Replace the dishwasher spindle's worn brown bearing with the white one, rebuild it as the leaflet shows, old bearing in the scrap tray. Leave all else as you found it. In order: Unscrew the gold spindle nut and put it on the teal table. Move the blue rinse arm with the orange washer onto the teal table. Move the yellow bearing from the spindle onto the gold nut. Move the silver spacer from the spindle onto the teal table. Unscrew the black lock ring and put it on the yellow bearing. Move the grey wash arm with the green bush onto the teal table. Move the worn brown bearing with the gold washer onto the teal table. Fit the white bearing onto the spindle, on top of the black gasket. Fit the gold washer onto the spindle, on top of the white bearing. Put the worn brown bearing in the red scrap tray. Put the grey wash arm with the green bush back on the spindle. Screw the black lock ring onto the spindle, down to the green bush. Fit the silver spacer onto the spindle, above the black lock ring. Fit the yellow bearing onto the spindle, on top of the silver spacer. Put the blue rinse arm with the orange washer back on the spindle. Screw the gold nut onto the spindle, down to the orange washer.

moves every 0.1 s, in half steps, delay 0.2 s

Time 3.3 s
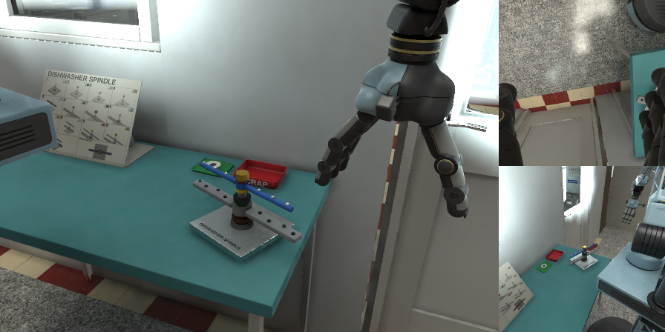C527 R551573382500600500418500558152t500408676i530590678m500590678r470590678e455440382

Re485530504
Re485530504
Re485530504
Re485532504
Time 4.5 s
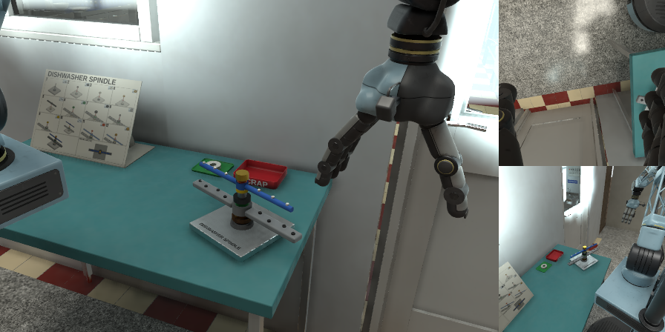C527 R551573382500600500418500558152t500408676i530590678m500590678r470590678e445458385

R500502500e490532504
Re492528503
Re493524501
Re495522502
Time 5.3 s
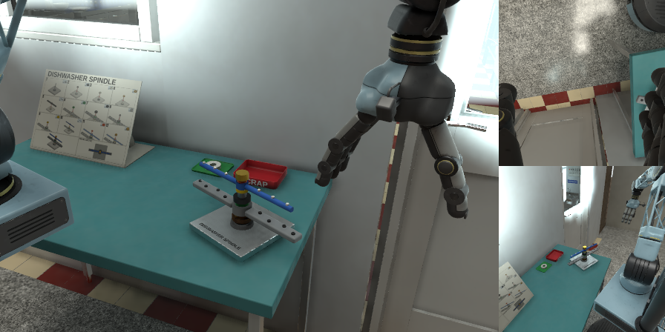C527 R551573382500600500418500558152t500408676i530590678m500590678r470590678e441469387

R500502500
Re497512501
hold
hold
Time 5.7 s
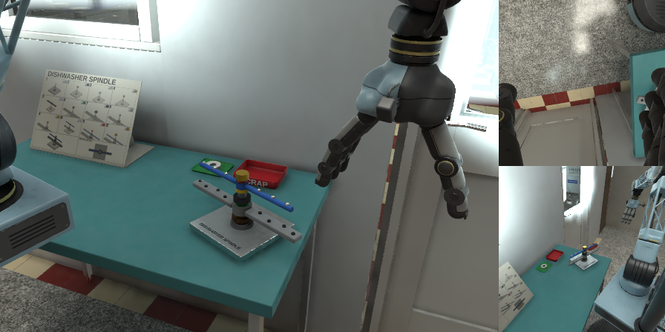C527 R551573382500600500418500558152t500408676i530590678m500590678r470590678e440472387

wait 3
Ri500504498r500504498
Ri500515493r500515493
Ri500524487r500524487
Ri500528483r500528483
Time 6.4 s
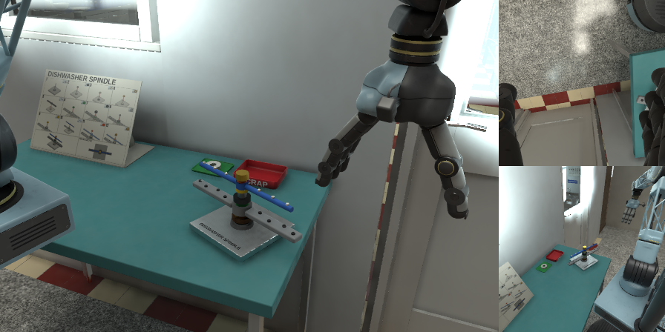C527 R551574382500600500418500558152t500408676i530591678m500590678r470591678e440473387

Ri500522484r500522484
hold
hold
Ri500505496r500505496
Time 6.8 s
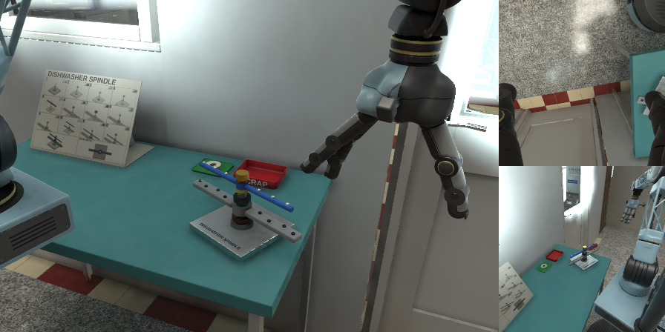C527 R551574382500600500418500558152t500407676i530620661m500590678r470620661e440473387

Rt500501500i500504497m500499500r500504497
R494502508t500504500m500496500
R490506519500502500500t500508500m500492500
R478512541500520500500t500510500m500490500
R469518558500546500500t500511500m500490500
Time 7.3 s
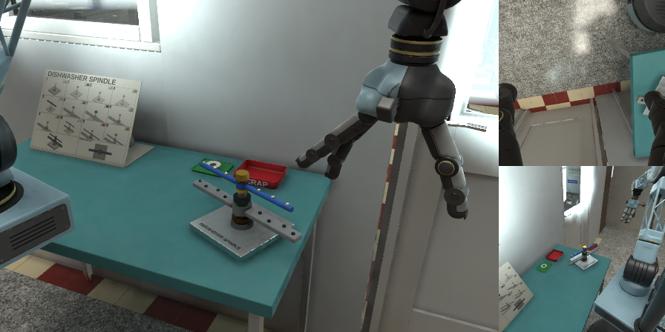C527 R551574382500600500418500558152t500409676i530624657m500589678r470624657e440472387

R463520571500566500500t500509499m500490499
R463518571500576500500t500508499m500490499
R465516568500580500500t500506499m500490499
R466514564500580500500t500506500m500490500
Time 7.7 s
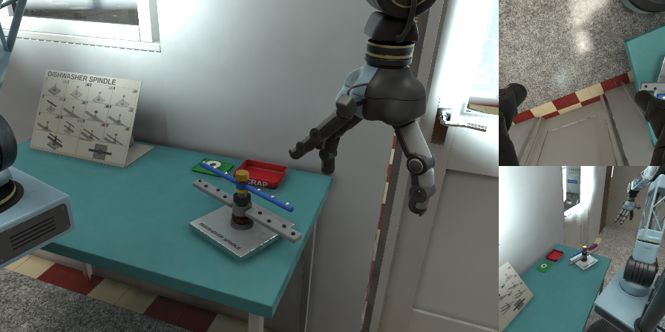C527 R545577392500600500437500578131t500421676i530623658m500576679r470623658e436469394

R467512562499580502500t500507500m500489500
R469510558500582500500t500508500m500488500
R469510556502582501500t500509500m500488500
R470510555502580501500t500509500m500488500
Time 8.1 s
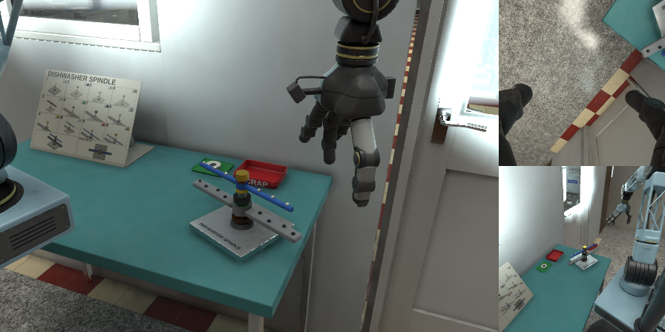C527 R539580406501600500489500599112t500428676i530623658m500563678r470623658e432465403

R473508554500580500500t500509500m500488500
R473508554500580500500t500509500m500488500
R471508553500582500500t500509500m500488500
R474506550500582500500t500509500m500488500e484496522
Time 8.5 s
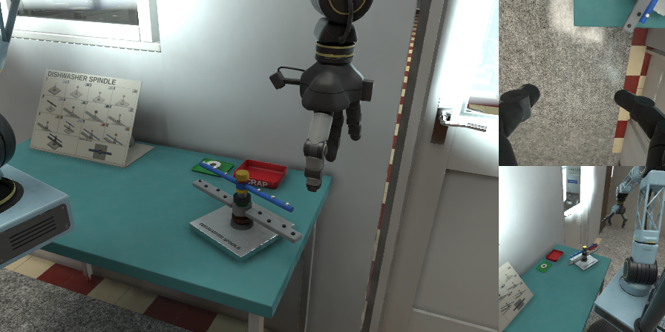C527 R533582416500600500539500592092t500436676i530623658m500551678r470623658e428463410

R474508550502580501500t500509500m500490500
R474508550502580501500t500510500m500495500
R472506551500580500500t500511500m500497500
R474506552500580500500t500512500
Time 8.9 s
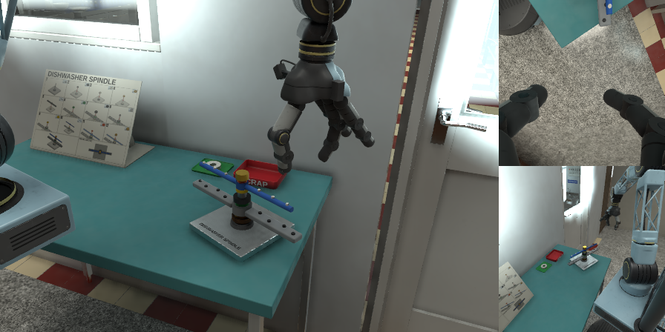C527 R527584427500600500587500549066t500447676i530623658m500535678r470623658e425462416

R475506548500578500500t500512500
R476508546502578501500t500502499m500496499
R474506550500578500500t500511497i500499501m500481495r500499501
R474506552500578500500t500502500i500502498m500500501r500502498
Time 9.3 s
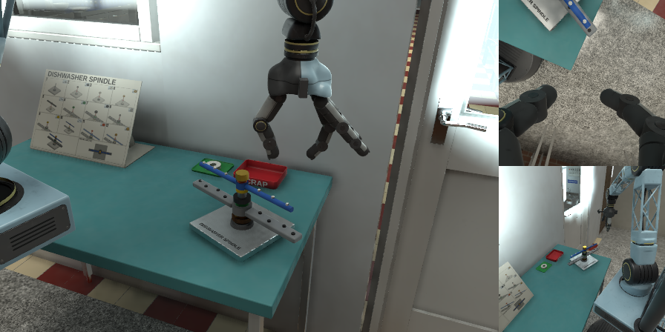C527 R522585437500600500600500495051t500459676i530623658m500533678r470623658e422461421

R472506551500576500500t500504500m500504501
R474506552500576500500t500501501i500502498r500502498
R473506554500578500500i500503497r500503497
R472506555500578500500i500503497r500503497
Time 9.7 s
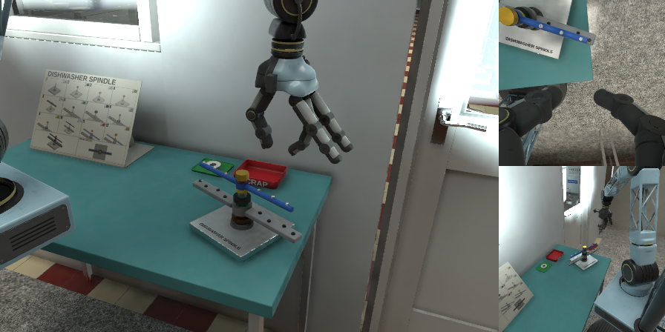C527 R517587448500600500582500443040t500464675i530623659m500528677r470623659e419460426

R469506556500578500500
R469506556500576500500
R468508560501574498500
R468508565501574498500
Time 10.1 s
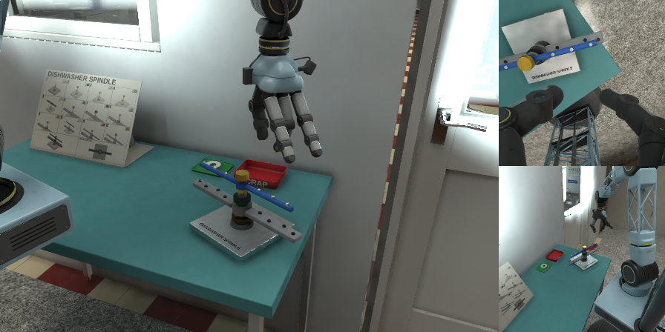C527 R512588457500600500546500411043t500465675i530623659m500532678r470623659e415460431

R465510566500574500500
R465510568500566500500e491502520
R466510564500548500500
R472506555502528501500
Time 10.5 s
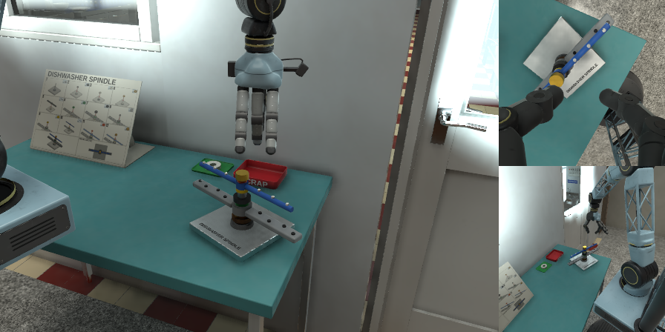C527 R504590471500600500488500401043t500465676i530622659m500532678r470622659e412460436

R478506541502512501500
R487504525
hold
hold
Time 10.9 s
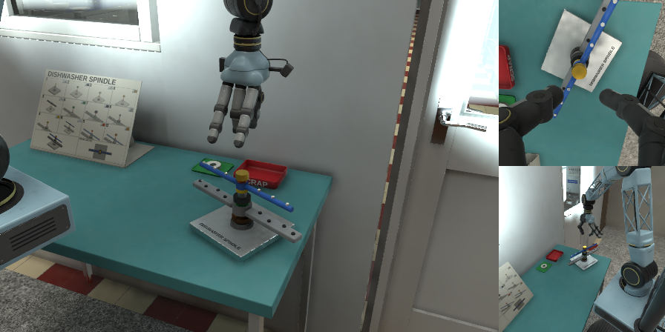C527 R498591483500600500464500407043t500465676i530622659m500532678r470622659e411460440

R500500500500500500500
hold
R500500500
hold
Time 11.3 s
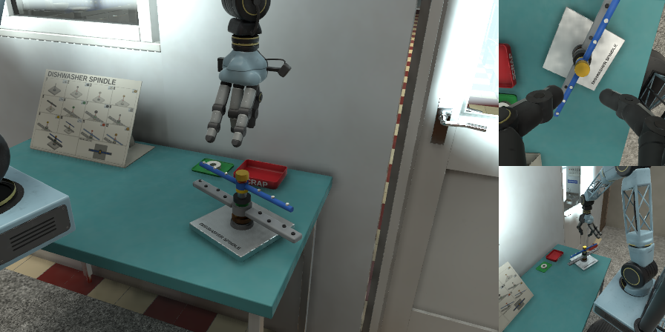C527 R498592484500600500464500407043t500465676i530622659m500532678r470622659e411460440

R500510500500502500500
R500524500500504500500
R497548501500512500500
R497568501500522500500
R493586501500532500500
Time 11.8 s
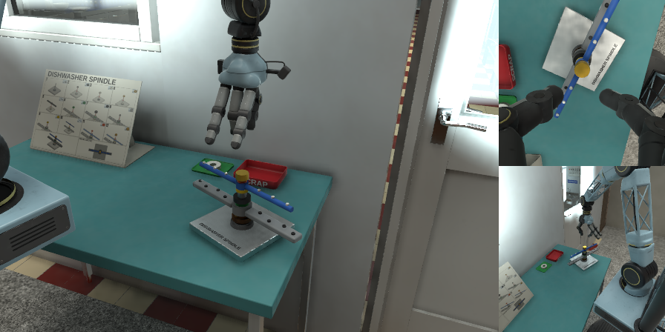C527 R497593484500600500463500407043t500465676i530622659m500532678r470622659e412460441

R493594501500536500500
R494590499500530500500
R496578500501518498500
R497558501501508498500
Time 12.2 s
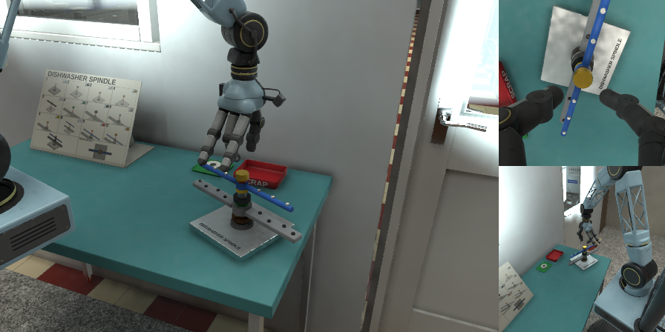C527 R496610484500600500445500416043t500465676i530622659m500532678r470622659e418464448

R497538501
R500518500
hold
hold
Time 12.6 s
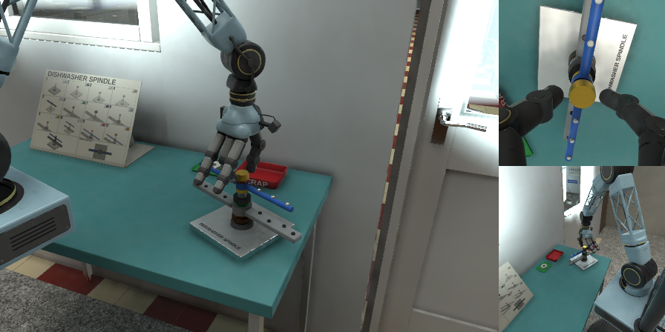C527 R496623485500600500438500421043t500465676i530622659m500532678r470622659e424469454

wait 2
Rt500502500i500502498m500498500r500502498
R500498500t500504500m500496500
hold
R500498500t500504500m500496500r500503497
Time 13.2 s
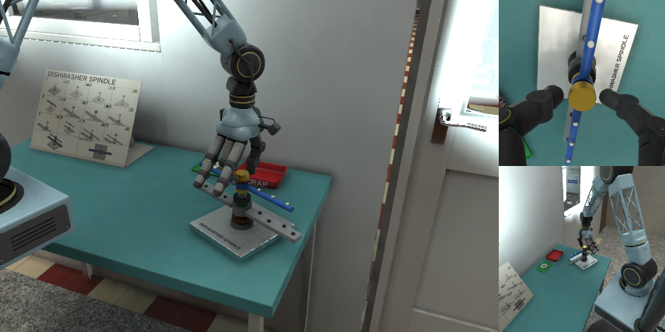C527 R496623484500600500438500421043t500466676i530622659m500532678r470622659e424469454

Rt500504500m500496500
R500500500500496500500t500504500m500496500
R500500500500488500500t500504500m500496500
R500500500500474500500t500504500m500501500
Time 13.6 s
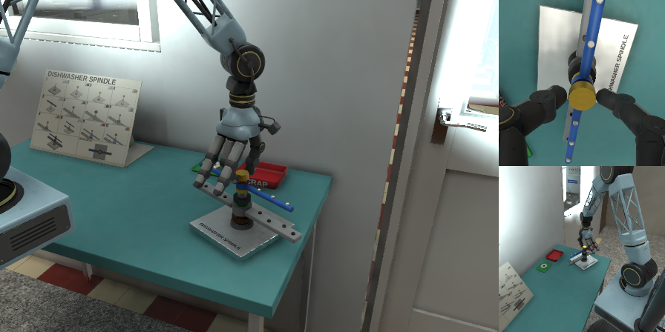C527 R496623484500600500438500421034t500470675i530621660m500527678r470621660e424469454

R500500500500456500500t500503499m500493498r500503497e510498481
R501500498500438500500t500513496i500499500m500478492r500500499
R501500498500420500500t500522491i500496503m500464484r500497503
R500498500500408500500t500525490i500493505m500462482r500494505
